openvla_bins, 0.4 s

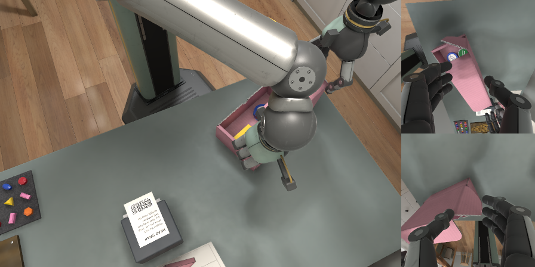R 135 30 653, 5 19 98, -93 38 -3, 50, tips 0 -35 145, 23 33 146, 0 33 147, -23 33 146. L 278 -135 681, -9 49 87, 28 85 -45, 57, tips 0 39 145, 23 -37 147, 0 -36 147, -23 -36 147. Base. Camera 835, 0 -42 -91

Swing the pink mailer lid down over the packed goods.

127 128 128 128 128 128 101 128 128 128 128 128 128 128 128 128 128 128 128 149 118 130 119 150 204 102 128 127 128 128 128 128 128 129 128 128 129 128 128 128 128
